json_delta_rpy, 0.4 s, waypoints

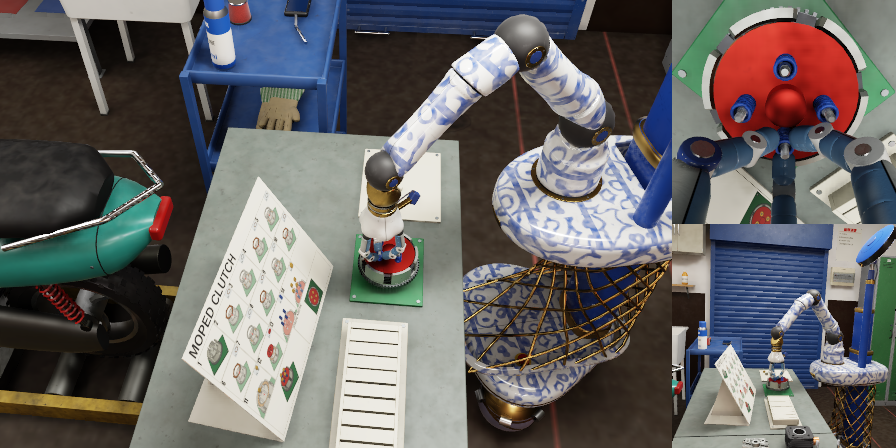R 523 124 90, 0 -1 -100, 0 100 -1, 10, tips 0 -13 146, 12 6 145, -11 6 146. Base. Camera 735 972 1212, -9 -64 -76, -99 15 -1

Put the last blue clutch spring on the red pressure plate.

{"arm": {"position": {"x": -0.4, "y": 0.1, "z": 0.9}, "rotation": {"roll": 0.6, "pitch": 0.0, "yaw": -0.4}, "grip": 0.00, "thumb": {"thumb_x": 0.0, "thumb_y": 1.0, "thumb_z": 0.0}, "index": {"index_x": -1.0, "index_y": 0.0, "index_z": 0.0}, "middle": {"middle_x": 1.0, "middle_y": 0.0, "middle_z": 0.0}}, "base": {"forward": 0.3, "left": 0.0, "turn_left": 0.0}}
